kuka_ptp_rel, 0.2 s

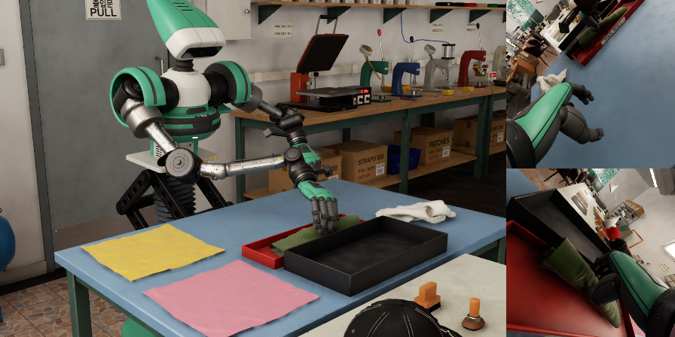R joints 54 3 -35 61 -18 -70 46, 710 -136 38, 21 -27 -94, 93 -25 27, 23, tips 15 28 125, 20 67 125, 4 66 125, -13 65 121, -28 67 109. L joints 34 58 -42 130 41 -69 36, 438 144 54, 1 -1 -100, -92 39 -1, 60, tips 15 -9 124, 24 -84 125, 6 -84 125, -10 -40 66, -21 -39 59. Torso joints 247. Base. Camera 1519 -1347 555, -64 73 -23, 76 65 -1

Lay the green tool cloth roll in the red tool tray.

R: GRIP(30.6)
R: SET_thumb({thumb_x 0.0, thumb_y -2.8, thumb_z -0.8})
R: SET_index({index_x 0.1, index_y -1.3, index_z 0.2})
L: GRIP(60.4)
